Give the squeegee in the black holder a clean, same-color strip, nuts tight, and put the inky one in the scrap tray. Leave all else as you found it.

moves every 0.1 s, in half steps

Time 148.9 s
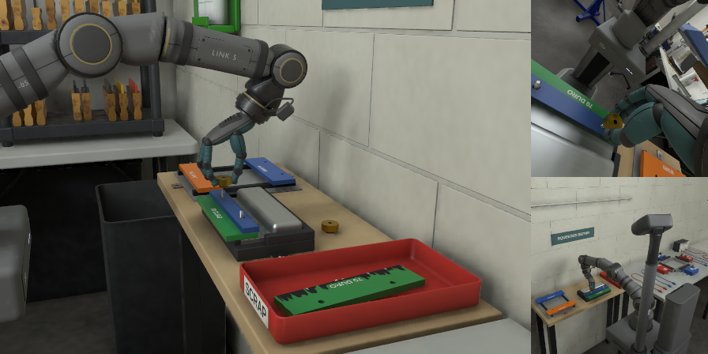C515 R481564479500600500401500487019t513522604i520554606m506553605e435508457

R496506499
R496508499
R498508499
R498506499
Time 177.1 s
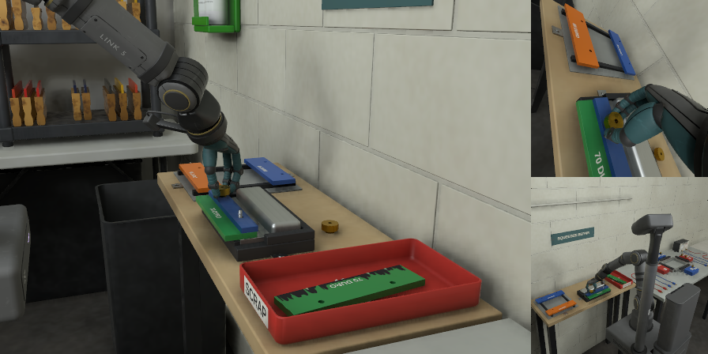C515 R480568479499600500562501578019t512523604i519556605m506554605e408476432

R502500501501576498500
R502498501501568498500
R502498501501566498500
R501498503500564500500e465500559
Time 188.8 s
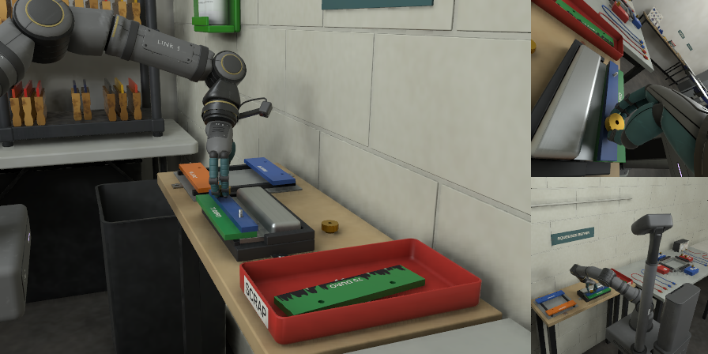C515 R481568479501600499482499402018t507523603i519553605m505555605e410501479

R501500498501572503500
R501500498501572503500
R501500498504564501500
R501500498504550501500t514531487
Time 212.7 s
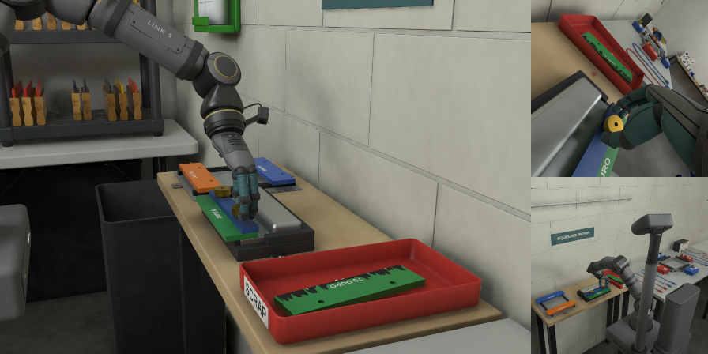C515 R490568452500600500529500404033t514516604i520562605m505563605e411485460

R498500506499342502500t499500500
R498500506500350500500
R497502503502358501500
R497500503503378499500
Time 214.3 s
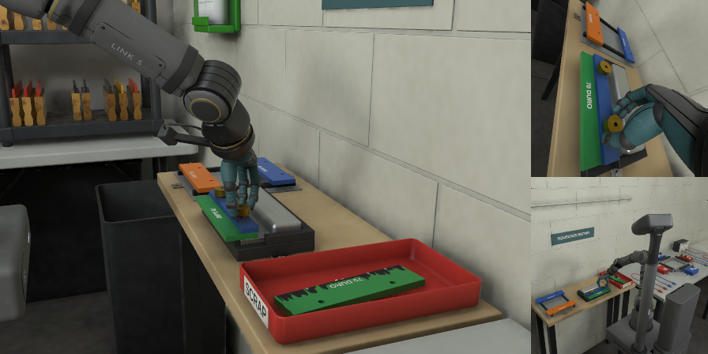C515 R489567453501600499528500596034t513516604i520562605m505563605e415482414

R500500496502344501500
R499502493500344500500
R500504496499342502500
R500502496497342501500
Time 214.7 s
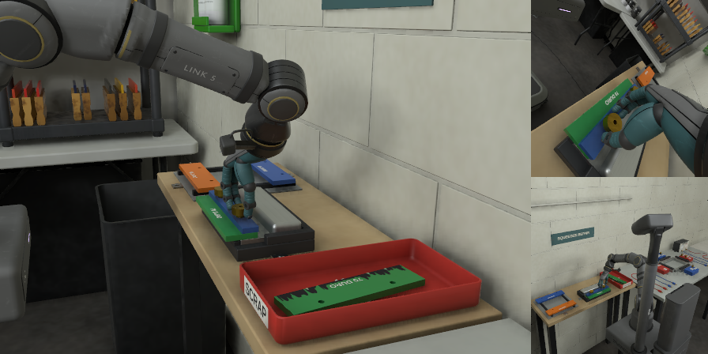C515 R489568453501600501443500582034t513516604i520562605m505563605e431498412

R499502497497344501500
R499500497497352501500
R500500500499394502500
R499498502499440502500
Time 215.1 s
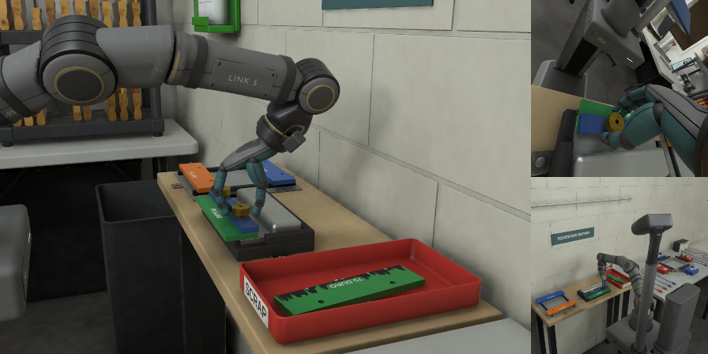C515 R489568453500600501402500522034t513516604i520562605m505563605e441510424

hold
R500498500498492499500
hold
hold
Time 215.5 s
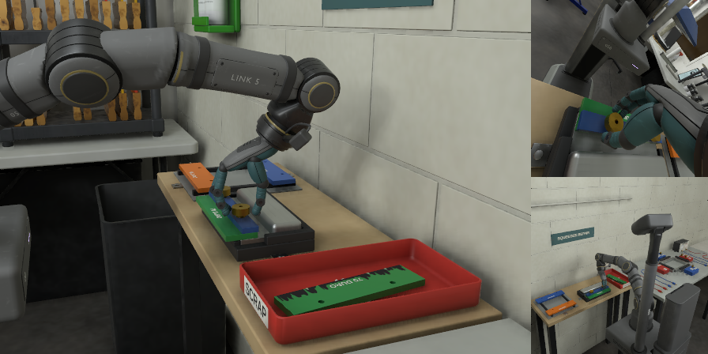C515 R489568453500600501401500516034t513516604i520562605m505563605e442511426

hold
R500498500500502500500t500506500i500495500m500494500
Rt500511500i500489500m500489500
R501498498500506500500t500505500i500495500m500495500
R501500498500510500500t500506499i499498500m500498499
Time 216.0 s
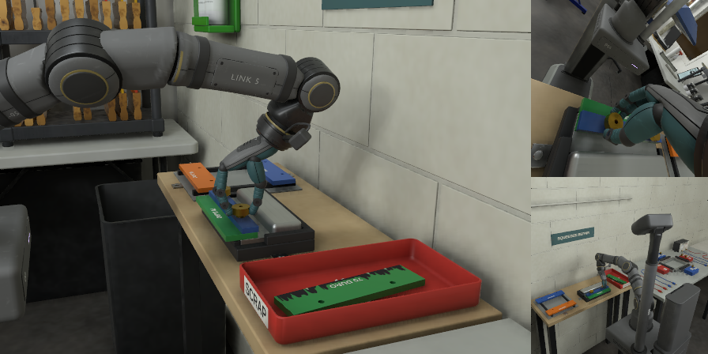C515 R489568453500600501401500517022t513521605i521556606m505556606e442511426

R501500498500518500500t501514496i498496498m500495497
R500500500500530500500t502521493i498491497m499491496
R500500500500548500500
R500498500500570500500t503520493i499489497m499489496
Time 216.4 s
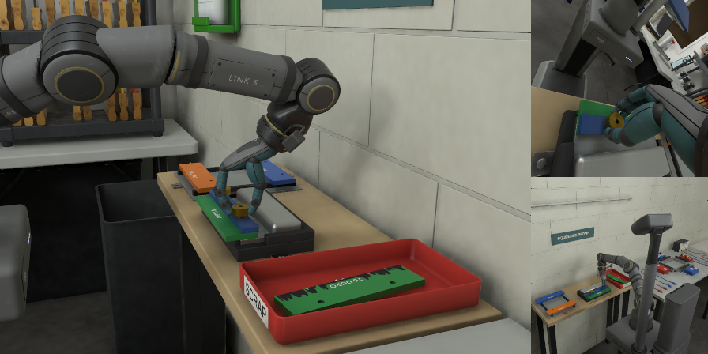C515 R489568452500600500404500528020t512524604i520556605m505557605e441510424

R499498502500596500500
R499498502500618500500
R499498502502632501500t502520493
R500498500502640501500
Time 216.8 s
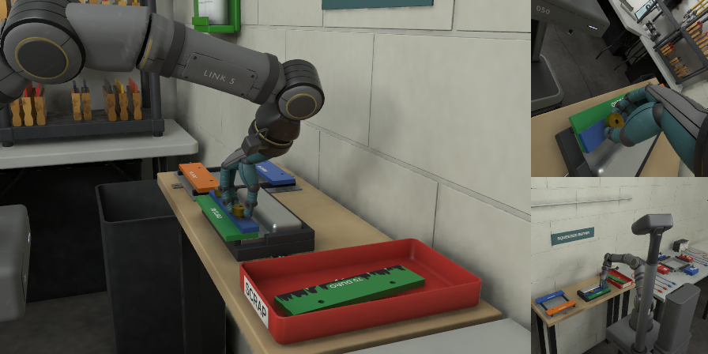C515 R489568453501600500439501579019t513524604i520555605m505556605e434501414

R500498500502642501500
R500498500500644500500
R500498500500644500500
R502500501500642500500
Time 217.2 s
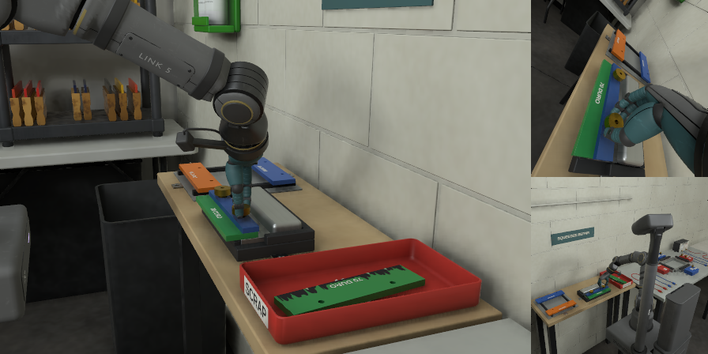C515 R489568453500600499515501599019t513523604i520555605m505556605e420486411

R503500499500642500500
R503500499500638500500
R503500497499620497500
R503500497499596497500
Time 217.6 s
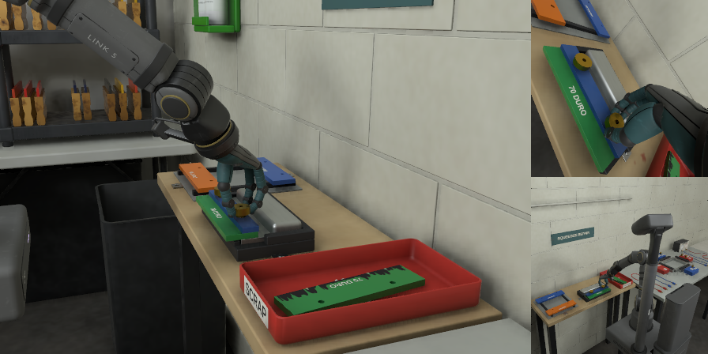C515 R489568453499600499580502561019t513524604i520555605m505556605e407477422

R501500496501580498500
R503500497501572498500
R503500499501568498500
R502498501501566498500e484498561
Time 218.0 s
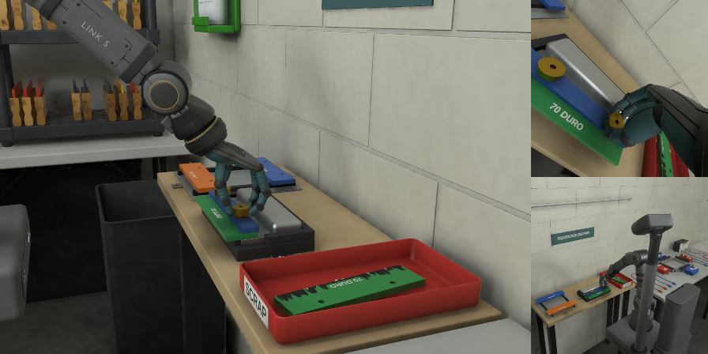C515 R489568453499600499597501526019t513524604i520555605m505556605e403474434

R503498499500566500500t501520493i498491497m500491497
R503498499500566500500
R503500497498580499500
R505500498496602499500
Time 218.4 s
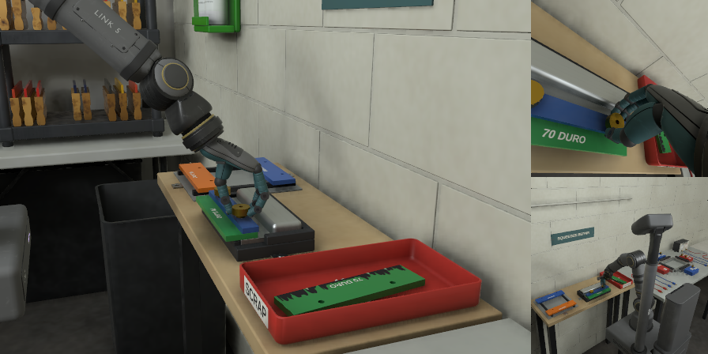C515 R489568453499600501599502484019t512524604i520555605m505556605e401475442

R506498496496624499500
R504498495496636499500
R504498495496642499500
R501498496496644500500
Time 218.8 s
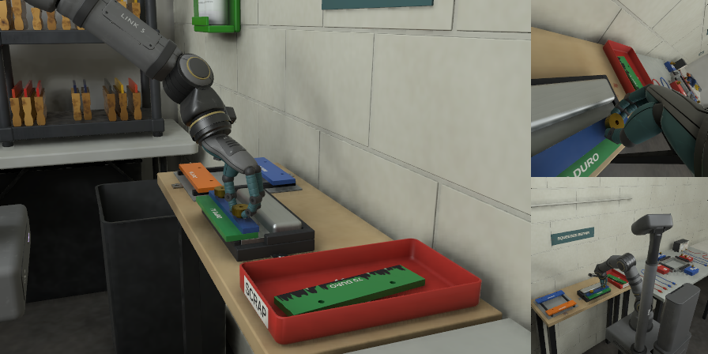C515 R489568453500600501564501423019t511523604i520554605m505556605e405480455

R501500496497644501500
R499500497499644502500
R499500497499642502500
R499500497501642503500
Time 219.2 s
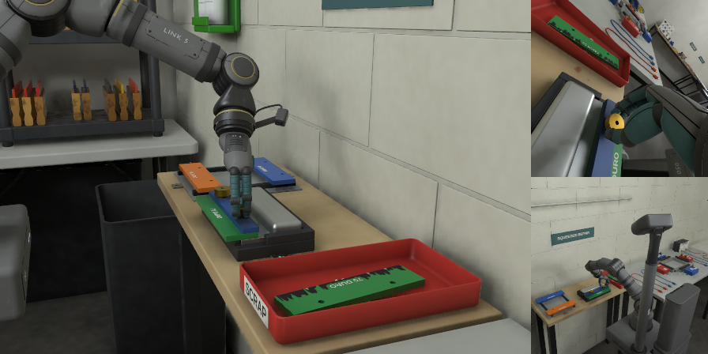C515 R490568453501600501498501400019t511523604i520554605m505556605e418493465

R499500497501642503500
R498500499501642503500
R498500499500618504500
R498500499500576504500
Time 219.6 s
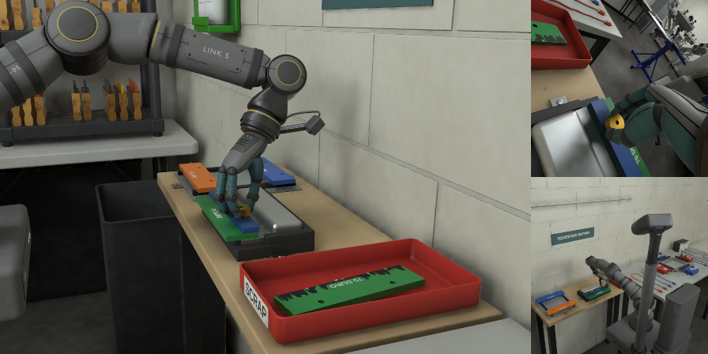C515 R490568452501600500422501437019t511523604i520554605m505556605e431506461

Rt504521493m500490496
hold
hold
hold
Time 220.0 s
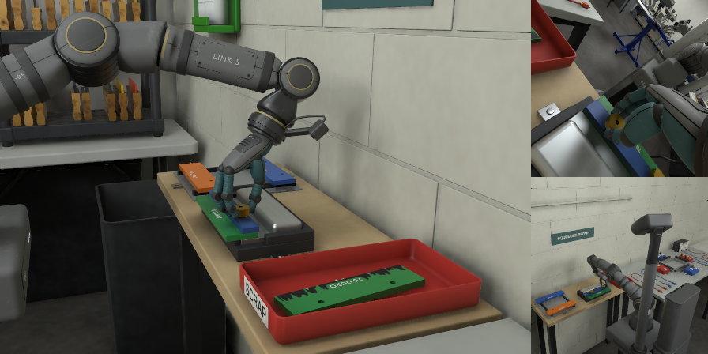C515 R489568452500600500413500450019t511523604i520554605m505556605e434509459

R500498500502494501500t503516495i499494498m500493497
R500498500502486501500t501506499i500498500m500497500
R500498500500464500500t500499500i500501500m500501500
R500498500500440500500i500501500m500501500
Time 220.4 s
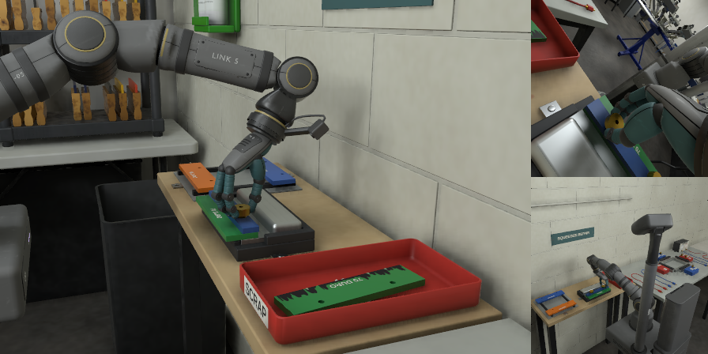C515 R489568452500600501416500446021t512523604i520555605m505557606e433508460

R500500500500406500500t499498500i500501500m500502500
R501498498500376500500t499498500i500502500m500502500
R500498500500354500500t499494500i500505500m500505500
R500498500498344499500t500495500i500506500m500506500
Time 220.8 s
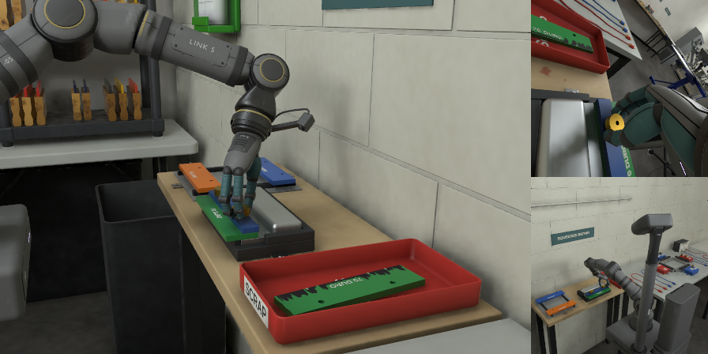C515 R490568452500600501454501411026t512520605i520558605m505559606e423498465

R499498502498342499500t501497500i500504500m500503500
R499500502498340499500
R497500503500340500500
R497502503500342500500
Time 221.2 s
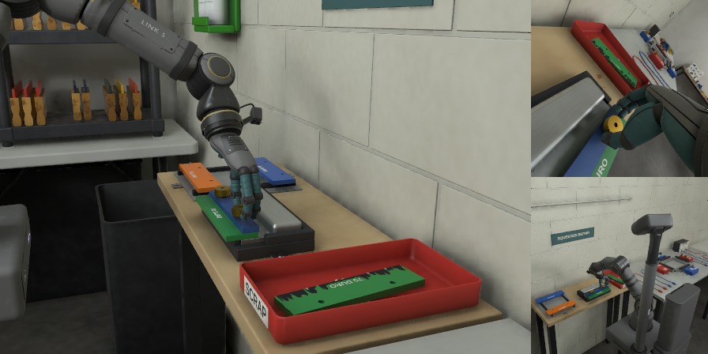C515 R490568452500600500550500413034t512516604i520562605m505563606e407483459

R497502503500350500500
R496502505500358500500
R497500503500378500500
R499498502501402498500
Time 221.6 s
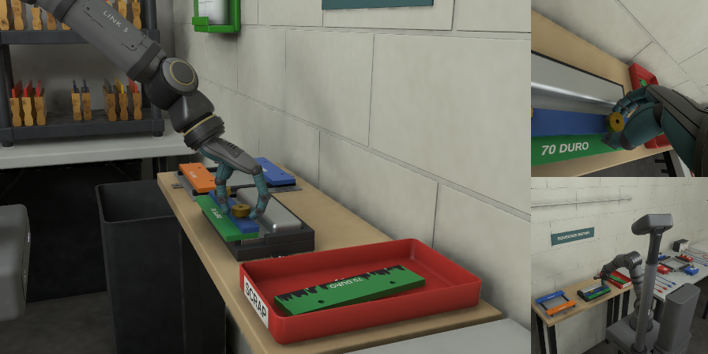C515 R489569453498600499595501469034t512516605i520562605m505563606e401475445

R503496499501420498500
R503496497501430498500
R504496495501434498500e515500437
R503496497501430498500
